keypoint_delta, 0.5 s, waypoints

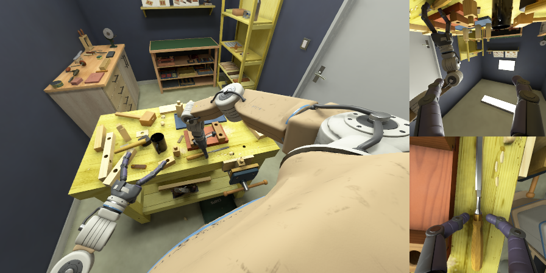R 1 655 460, 18 98 3, 34 -3 -94, 30, tips 0 -24 146, 0 23 147. L -223 442 279, 26 0 97, -97 0 26, 126, tips 0 74 146, 0 -74 147. Base. Head -40 48. Camera 1573, 0 74 67, 100 0 0

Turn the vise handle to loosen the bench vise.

R500458501499499503502499495t500500500i500500500 L500500500t500500500i500499499 B500500500
